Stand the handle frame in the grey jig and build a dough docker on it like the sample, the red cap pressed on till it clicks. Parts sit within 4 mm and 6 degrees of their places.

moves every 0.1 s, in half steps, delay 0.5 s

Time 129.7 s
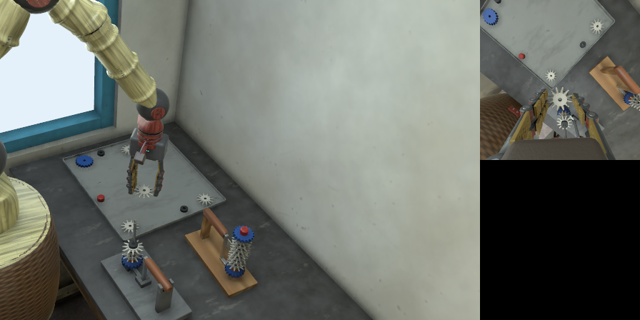C538 R481769550500600502599500488053e419620516

hold
hold
hold
hold
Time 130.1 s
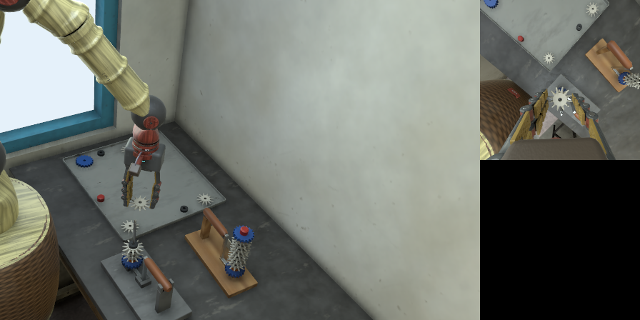C538 R481761529500600501599500488053e411616507

hold
hold
hold
R496498478
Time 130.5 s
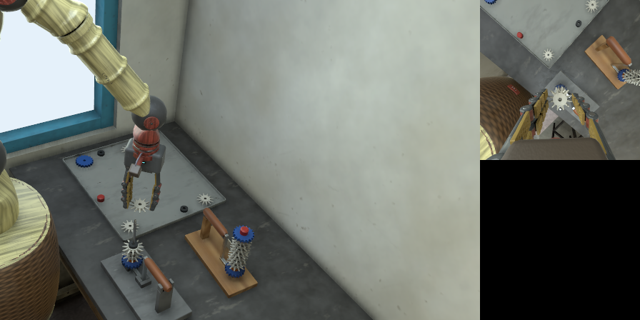C538 R481761527500600500599500488053e411616507

R493498458
R492502453
R493508461
R495516477
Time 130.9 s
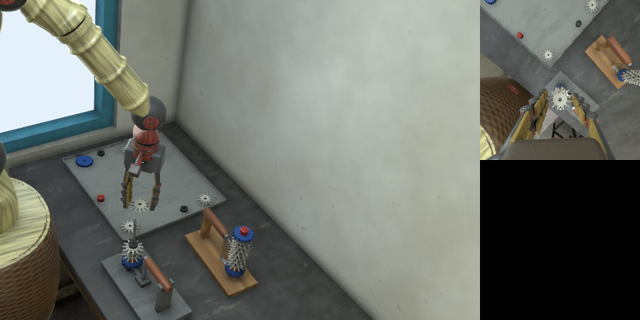C538 R481760527500600500599500488053e411616507

R497520490
R498518499
R500512500
R498506499
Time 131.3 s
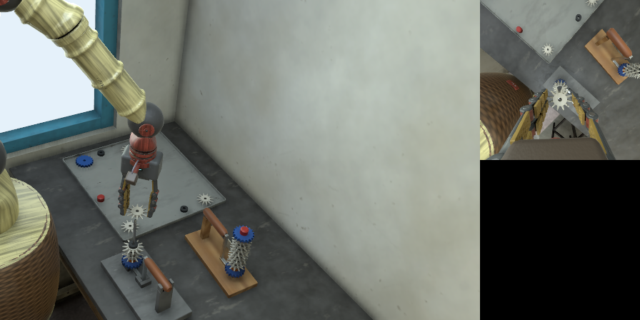C538 R480761521500600501599500488053e409616505

R497504498
R497504498
R498504499
hold
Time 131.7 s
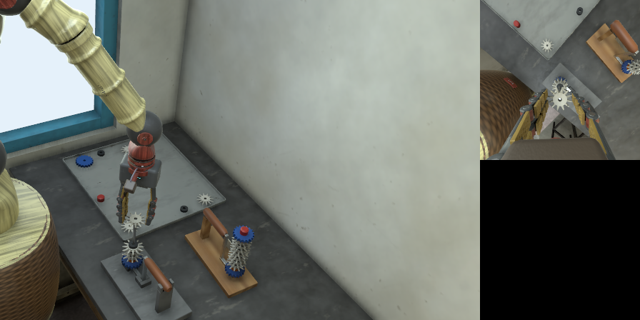C538 R480765518500600500599500488053e412617505

hold
hold
hold
hold
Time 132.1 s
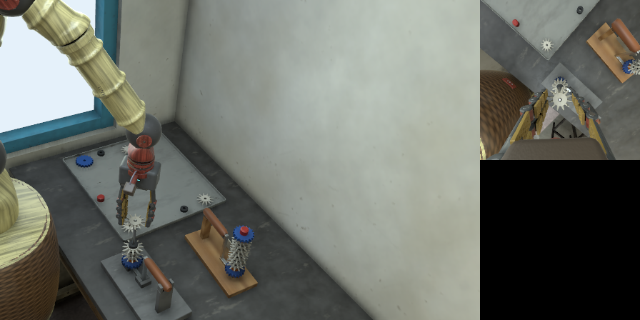C538 R480767518500600500599500488053e414618505

R498520499
R498542499
R498556499
R498556499
R496554499
R497546498
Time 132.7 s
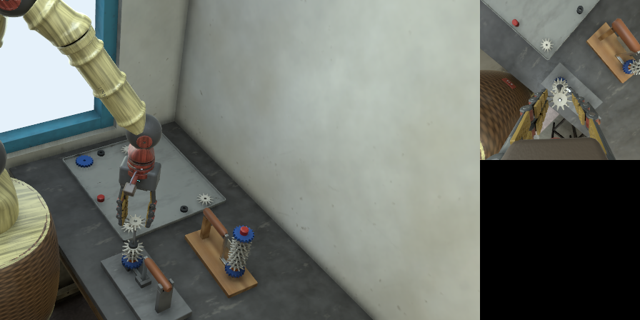C538 R480767518500600500599500488053e414618505

R498530499
R498518499500498500511
R498508499
hold
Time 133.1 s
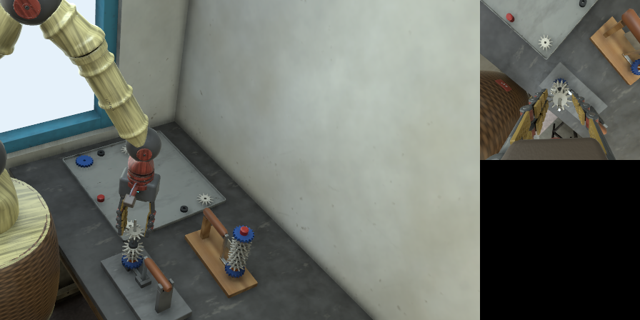C538 R480776518499600500599501488053e423622507

hold
hold
hold
hold
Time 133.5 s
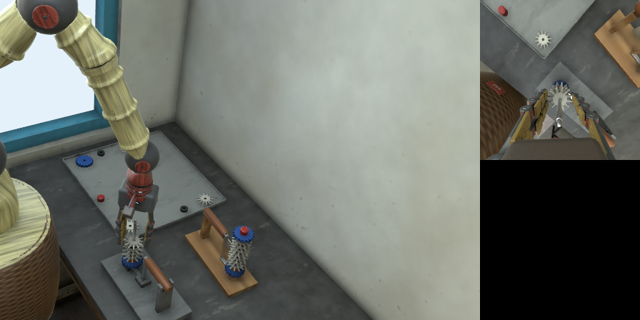C538 R480786518500600500599500488053e430625508

hold
R498476503
R500456514
R504454542
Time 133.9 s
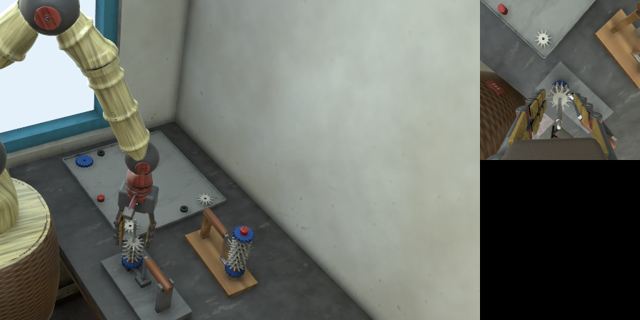C538 R480787518500600500599500489065e431626508

R510470569500500500467
R524494588500498500500
R533516592500494500500
R540530589502490501500
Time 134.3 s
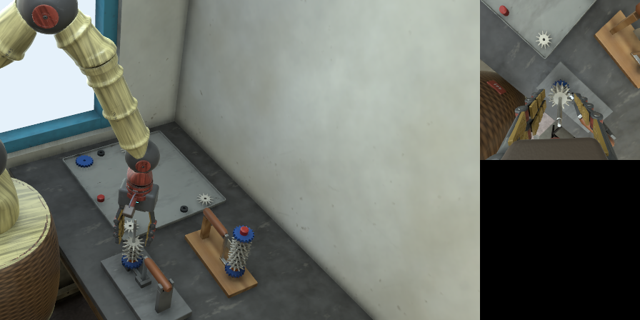C538 R480784519500600500599500489065e429625508

R545536586503490500500
R544538583503490500500
R543538584503490500500
R544538587503490500500
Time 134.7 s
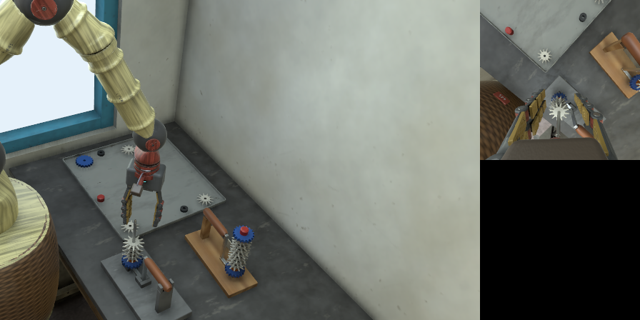C538 R484780533500600499599500490065e427623513

R545538586502490497500
R545538586502490497500
R545538586503492500500
R545538586503492500500
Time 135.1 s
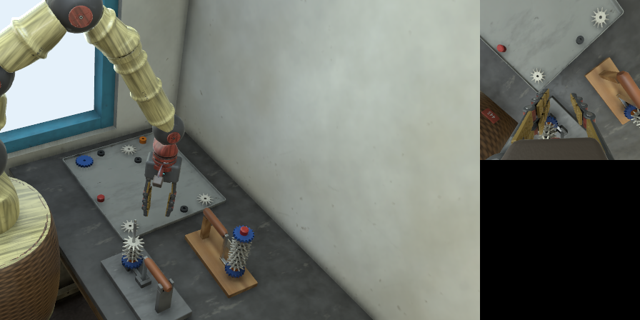C538 R493787552499600499600501497043e438631524

R544538580501492498500
R532538559
R521536537
R508524513
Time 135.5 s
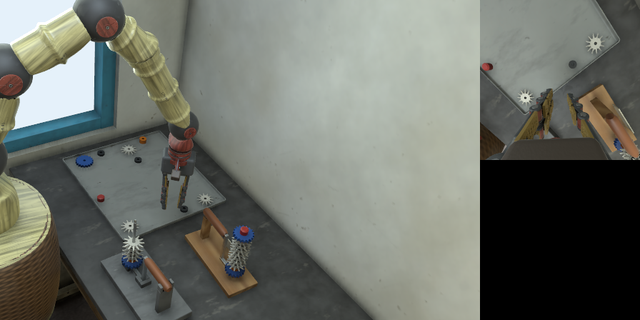C538 R502796570500600499600500504032e448641536

hold
hold
hold
hold
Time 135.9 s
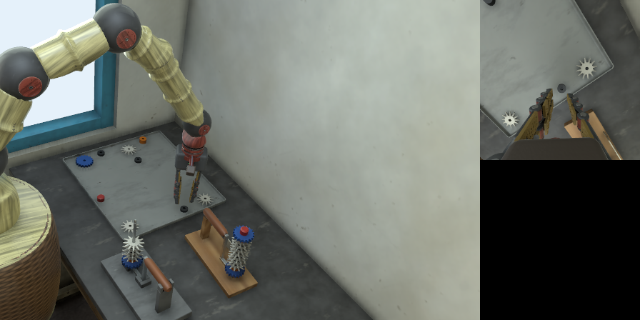C538 R510803584499600499600501508032e455652547

hold
R500514500
R500528500
R500536497
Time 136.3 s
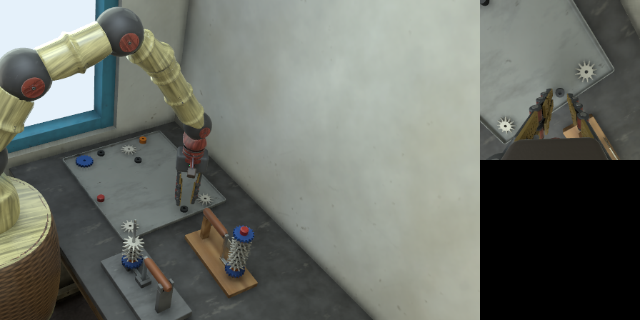C538 R511806586500600500600500508032e457655548

R501530498
R500522497
R497514498
R500506497
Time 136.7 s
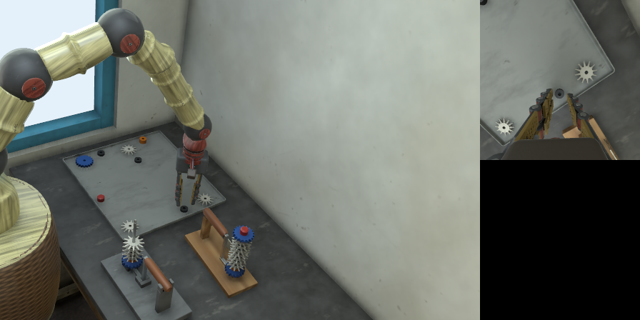C538 R511809586500600500600500508032e457655549

hold
hold
R498500496502500501469
hold
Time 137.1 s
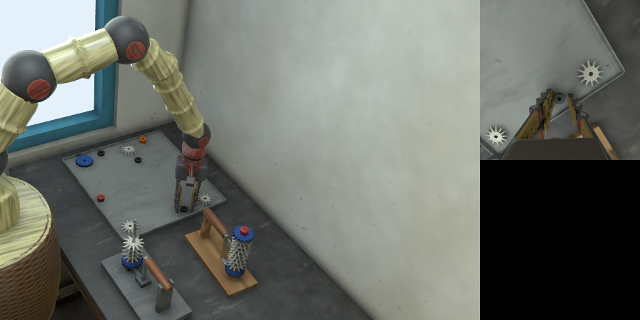C538 R511815587500600500600500508032e460660550

Re515504513
hold
hold
R497500498
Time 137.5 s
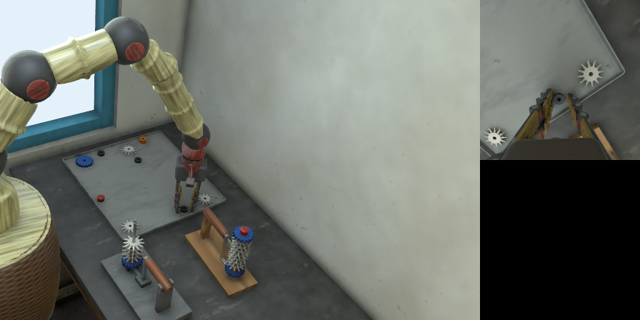C538 R511815587500600500600500508031e460661551

hold
hold
hold
hold
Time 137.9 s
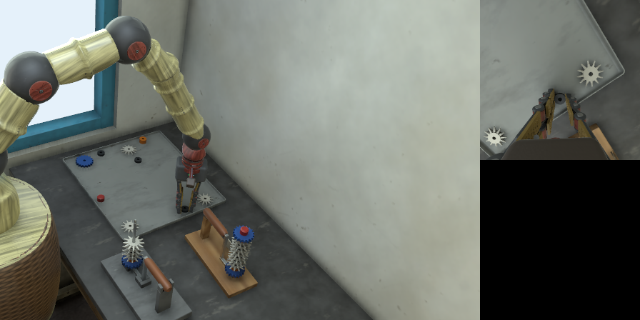C538 R511815586500600500600500508024e461660551

R496474495
R494448488
R486428468500502500500
R473428442500504500500
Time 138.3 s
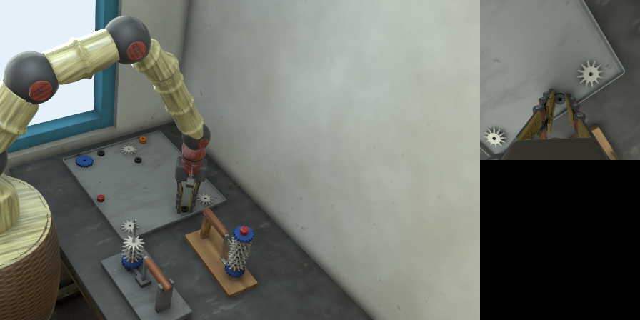C538 R511815587500600500600500508023e461660551

R466432427500512500500
R467434423499520502500
R467438423499524502500
R465438421499522502500
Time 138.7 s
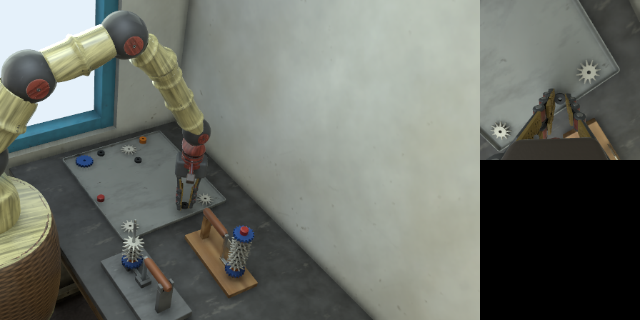C538 R511811586500600501600500508022e459657549

R463438420497522500500
R464436423497524500500
R464436423499524502500
R463436420499524502500
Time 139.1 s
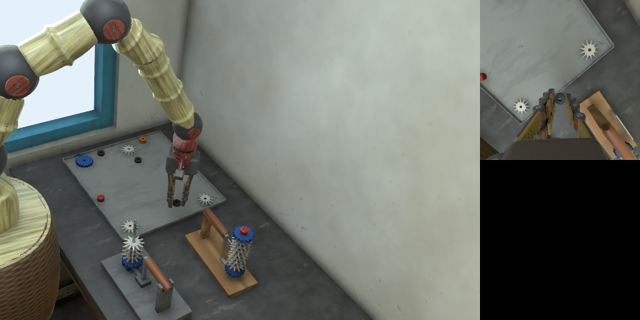C538 R504797573501600501600499500022e451643539

R465436421499524502500
R464436423498522503500
R465436424496514502500
R467440425497506500500
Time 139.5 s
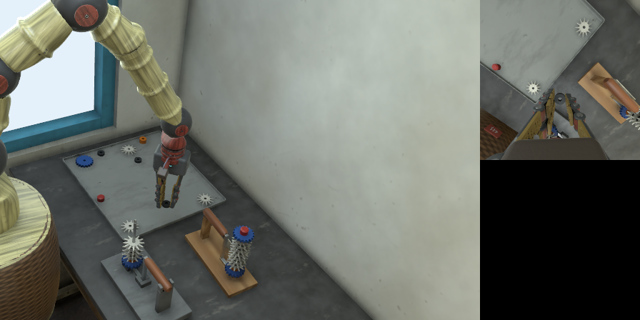C538 R496783555501600501598499481022e440631527

R472448436
R477460452
R488478475
hold
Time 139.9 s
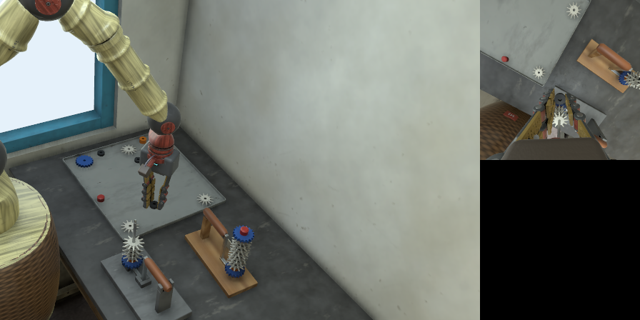C538 R490772541500600501594500467022e426622515

hold
hold
hold
hold
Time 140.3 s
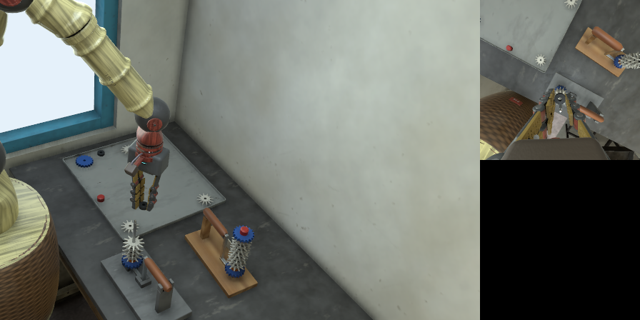C538 R484761528501600501594500465022e413617508

hold
hold
hold
R491496479
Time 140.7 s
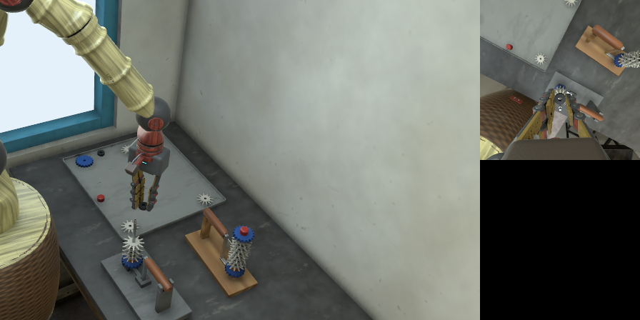C538 R484761527500600500594500465022e413617507

R484496460
R480502452
R483508461
R491516479
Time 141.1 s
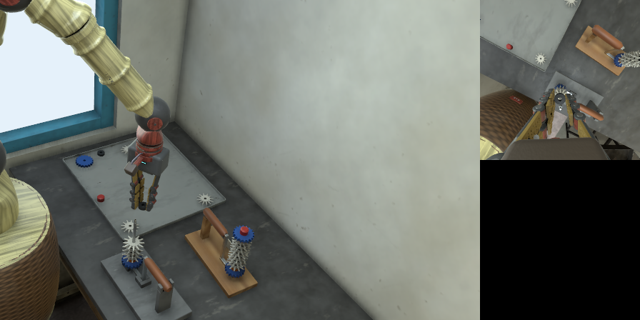C538 R483761527500600500594500465022e413616507

R497520493
R500520500
R498514499
R497506498
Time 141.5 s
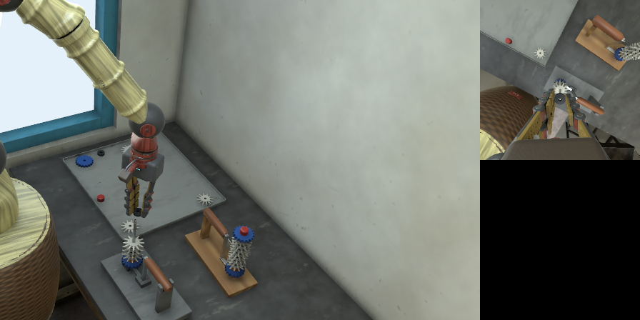C538 R481761519500600501594500465022e410616505

R497502498
R498502499
R498504499
hold
